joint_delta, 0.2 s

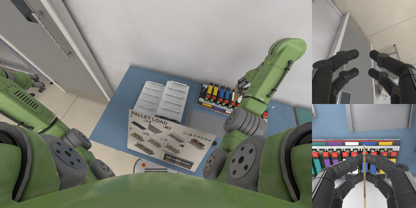R joints 34 4 73 41 104 165 1, 469 -461 265, -1 -1 -100, 35 94 -1, 0, tips 18 -5 146, 18 8 146, -18 7 146, -18 -6 146. L joints 47 -11 73 86 112 161 14, 400 519 383, 38 32 -87, -65 76 0, 17, tips 18 16 146, 18 -17 147, -18 -17 146, -18 16 146. Torso joints 842. Base. Head 0 62. Camera 97 0 820, 47 0 -88, 0 -100 0

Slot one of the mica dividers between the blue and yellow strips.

R445594349559529476585500t500528482i500461472m500461471r500538471 L501499501500500501499501t500500500i500500500m500500500r500500500 B500500500 E501500
